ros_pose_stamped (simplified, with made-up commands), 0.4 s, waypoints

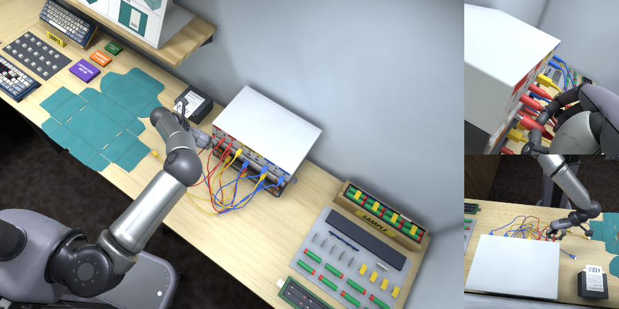R 570 -214 176, 38 -30 -87, -30 -93 19, 1, tips 15 29 90, 16 47 92, 5 37 53, -9 36 47. Base. Camera 81 -424 1130, 44 12 -89, 36 -93 5
pose: {position: {x: 0.5703, y: -0.2139, z: 0.1756}, orientation: {x: 0.959, y: -0.129, z: 0.216, w: 0.128}}
gripper: {position: 0.0010}
thumb: {thumb_x: 0.0153, thumb_y: 0.0285, thumb_z: 0.0902}
index: {index_x: 0.0162, index_y: 0.0468, index_z: 0.0919}
middle: {middle_x: 0.0055, middle_y: 0.0375, middle_z: 0.0530}
ring: {ring_x: -0.0088, ring_y: 0.0364, ring_z: 0.0467}
base: {forward: 0.0000, left: 0.0000, turn_left: 0.000}

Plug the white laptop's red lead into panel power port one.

pose: {position: {x: 0.5743, y: -0.2145, z: 0.1760}, orientation: {x: 0.959, y: -0.129, z: 0.217, w: 0.127}}
gripper: {position: 0.0000}
thumb: {thumb_x: 0.0161, thumb_y: 0.0345, thumb_z: 0.0875}
index: {index_x: 0.0169, index_y: 0.0409, index_z: 0.0886}
middle: {middle_x: 0.0055, middle_y: 0.0370, middle_z: 0.0531}
ring: {ring_x: -0.0088, ring_y: 0.0365, ring_z: 0.0466}
